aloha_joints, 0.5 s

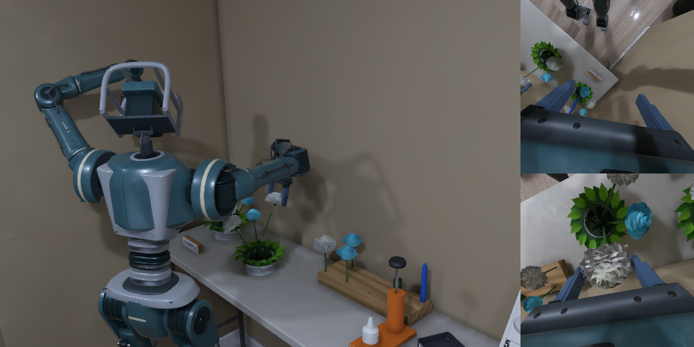R joints 93 28 -101 63 -74 91 -113, 548 -200 248, -21 6 -98, 55 83 -7, 81. L joints -10 139 44 101 143 -100 40, 339 241 575, 0 0 -100, 0 100 0, 110. Torso joints 485. Base. Camera -1234 -926 1037, 86 38 -33, 39 -92 -5
[-0.182, 2.427, 0.764, 1.761, 2.499, -1.741, 0.704, 1.00, 1.615, 0.497, -1.760, 1.093, -1.295, 1.584, -1.972, 0.73, 0.485, 0.000, 0.000, 0.000]

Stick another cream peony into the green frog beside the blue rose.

[-0.182, 2.427, 0.764, 1.761, 2.499, -1.741, 0.704, 1.00, 1.562, 0.512, -1.774, 1.065, -1.323, 1.541, -2.019, 0.71, 0.485, 0.000, 0.000, 0.000]
